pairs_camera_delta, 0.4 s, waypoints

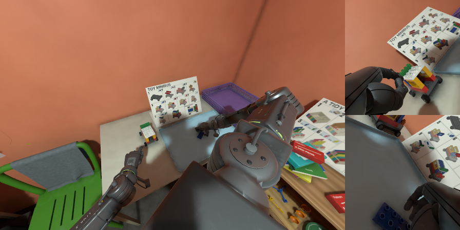R 202 133 812, -2 71 71, -84 -40 37, 22, tips 13 15 90, 14 63 91, 5 37 62, -8 34 55, -18 33 50. L -166 217 582, -3 32 95, 5 95 -32, 0, tips 28 -66 79, 24 -92 102, 4 -34 54, -8 -32 49, -18 -31 46. Base. Head -50 44. Camera 1427, 0 -72 -69

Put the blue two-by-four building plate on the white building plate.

R: position x=-2 y=+15 z=+13 rotation rx=-0.6 ry=-0.4 rz=-0.4 grip=-1 thumb thumb_x=+0 thumb_y=-1 thumb_z=+0 index index_x=+0 index_y=+0 index_z=+0 middle middle_x=+0 middle_y=+0 middle_z=+0 ring ring_x=+0 ring_y=+1 ring_z=+0 little little_x=+0 little_y=+0 little_z=+1 | L: thumb thumb_x=+0 thumb_y=+0 thumb_z=+1 index index_x=+0 index_y=+1 index_z=+0 middle middle_x=+0 middle_y=+0 middle_z=+0 ring ring_x=+0 ring_y=+0 ring_z=+0 little little_x=+0 little_y=+0 little_z=+0 | base forward=+0 left=+0 turn_left=+0.0
